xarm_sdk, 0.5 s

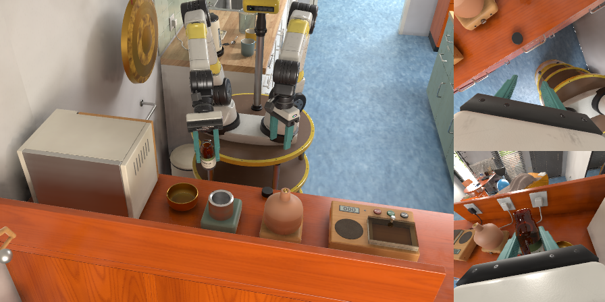R 713 -39 200, 79 26 -55, 27 -96 -7, 47. L 500 164 145, 0 0 -100, -68 -73 0, 60. Camera 1795 235 1070, -78 -16 -60, -20 98 1
right.set_servo_cartesian([713.0, -38.8, 200.3, -173.2, -56.1, 10.1])
right.set_gripper_position(364)
left.set_servo_cartesian([499.8, 164.2, 144.7, -179.9, 0.2, -43.0])
left.set_gripper_position(462)

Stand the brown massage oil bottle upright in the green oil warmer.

right.set_servo_cartesian([785.4, 10.1, 211.4, -175.3, -75.5, 16.1])
right.set_gripper_position(288)
left.set_servo_cartesian([499.9, 164.4, 144.6, -179.9, 0.2, -43.0])
